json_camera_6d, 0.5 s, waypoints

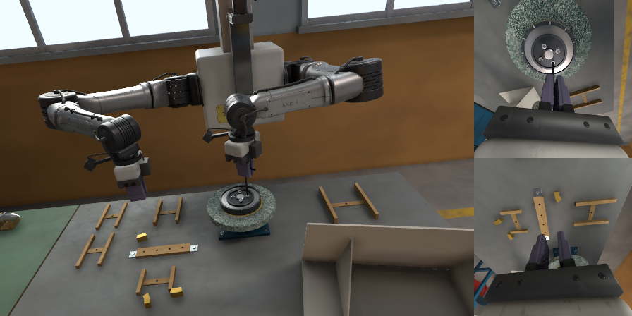R -260 92 790, 9 87 49, -14 -48 87, 19. L 23 35 819, 10 86 50, 55 -46 70, 5. Base. Camera 627, -9 -86 -49
{"right": {"position": [-0.260, 0.092, 0.790], "rotation": [-0.987, 0.144, -0.077, -0.138, -0.480, 0.866], "gripper": 0.019}, "left": {"position": [0.023, 0.035, 0.819], "rotation": [-0.830, -0.206, 0.518, 0.549, -0.464, 0.695], "gripper": 0.005}, "base": [0.000, 0.000, 0.000]}

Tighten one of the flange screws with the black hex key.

{"right": {"position": [-0.260, 0.092, 0.791], "rotation": [-0.987, 0.144, -0.077, -0.138, -0.480, 0.866], "gripper": 0.019}, "left": {"position": [0.024, 0.042, 0.823], "rotation": [-0.830, -0.207, 0.519, 0.550, -0.464, 0.695], "gripper": 0.000}, "base": [0.000, 0.000, 0.000]}
